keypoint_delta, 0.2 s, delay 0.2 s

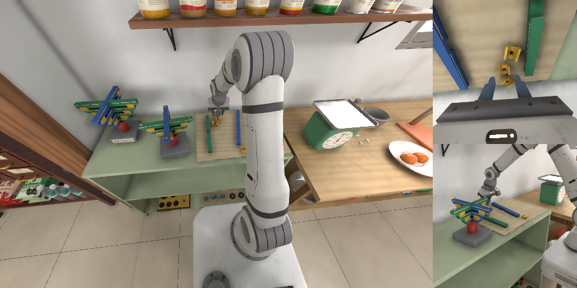R 9 546 666, -2 94 35, -100 0 -6, 42. Base. Camera 610, 0 78 62, 100 0 0

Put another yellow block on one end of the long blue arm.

R501513499499501500499501499 B500500500
